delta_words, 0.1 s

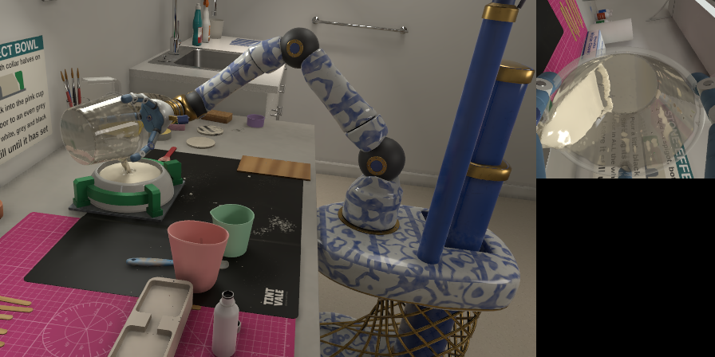R -307 355 999, -57 3 -82, -52 -79 33, 142, tips 0 -80 146, 67 37 147, -76 43 143. Base. Camera 549, 4 41 91, 99 -10 0

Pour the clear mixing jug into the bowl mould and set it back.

R right 6 up 1 away 11 tipnear 7 tipleft 5 close 11t496537505i459476503m542477507 B500500500
